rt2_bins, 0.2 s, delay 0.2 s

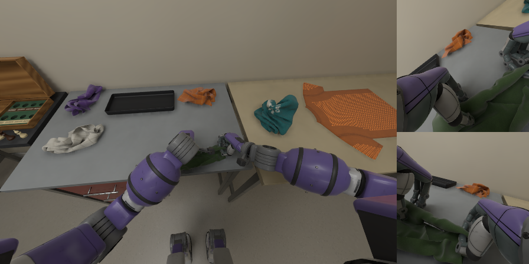R 423 -127 804, 13 45 -88, 97 12 21, 1, tips 17 33 107, 19 54 108, 6 44 75, -10 40 66. L 424 6 822, 0 0 -100, -100 0 0, 24, tips 15 -11 125, 22 -50 125, 3 -50 127, -12 -47 122. Base. Head -5 55. Camera 142 -6 1343, 57 -5 -82, -9 -100 0

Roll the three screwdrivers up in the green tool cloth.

0 128 128 128 128 128 128 255 128 130 128 128 127 128 128 128 128 128 128 128 128 128 128 128 128 128 231 128 128 128 128 128 128 128 128 128 128 128 128 128 128 128 128 128
